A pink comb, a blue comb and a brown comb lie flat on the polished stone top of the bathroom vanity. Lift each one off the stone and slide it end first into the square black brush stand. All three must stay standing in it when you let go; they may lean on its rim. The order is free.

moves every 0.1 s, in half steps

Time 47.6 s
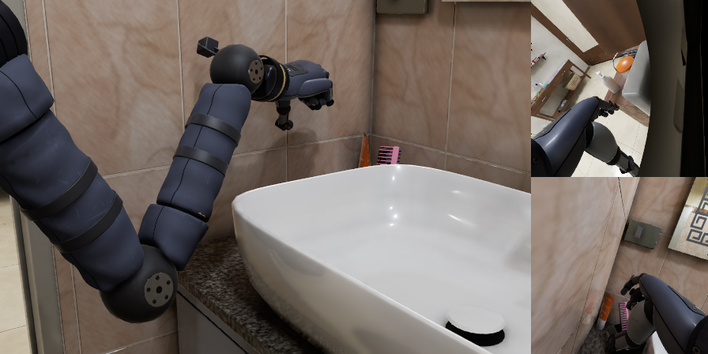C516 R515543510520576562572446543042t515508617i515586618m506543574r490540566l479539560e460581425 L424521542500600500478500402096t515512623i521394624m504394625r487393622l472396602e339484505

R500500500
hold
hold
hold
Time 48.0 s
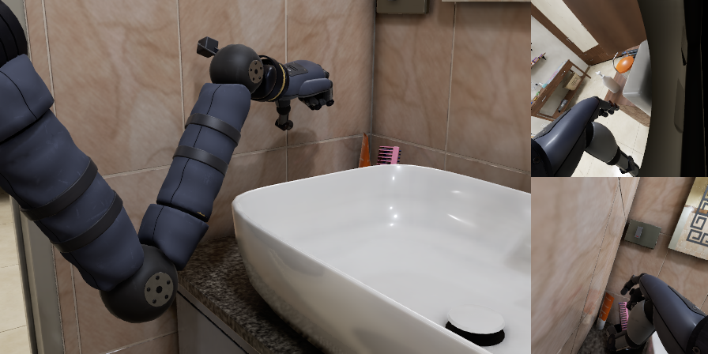C516 R515543510520576562572446543042t515508617i515586618m506543574r490540566l479539560e460581425 L424521542500600500478500402096t515512623i521394624m504394625r487393622l472396602e338484505

hold
hold
hold
hold
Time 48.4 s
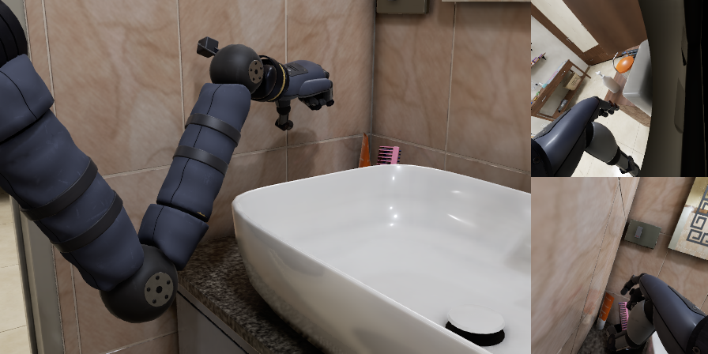C516 R515543510520576562572446543042t515508617i515586618m506543574r490540566l479539560e460581425 L424521542500600500478500402096t515512623i521394624m504394625r487393622l472396602e338484505

done
